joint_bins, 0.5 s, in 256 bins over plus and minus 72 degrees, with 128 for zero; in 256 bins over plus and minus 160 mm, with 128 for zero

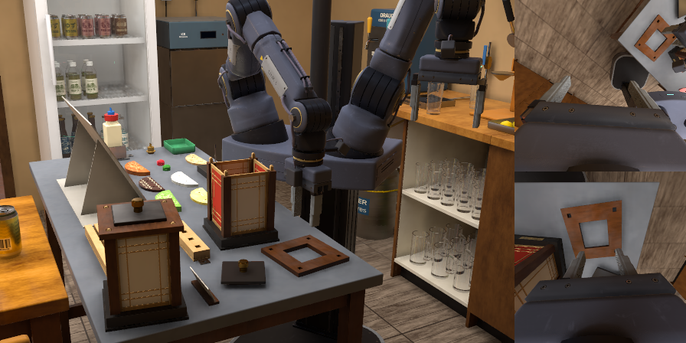R joints -42 68 4 76 -23 53 -89, 418 168 109, 0 -1 -100, 50 87 -1, 56. L joints 3 -4 -22 102 -20 74 -20, 321 422 338, 0 0 -100, 0 -100 0, 110. Torso joints 582. Base. Camera 1488 630 584, -84 -46 -31, -48 88 1

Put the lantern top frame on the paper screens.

126 148 128 109 128 127 126 131 128 128 128 128 128 128 128 255 129 128 128 128
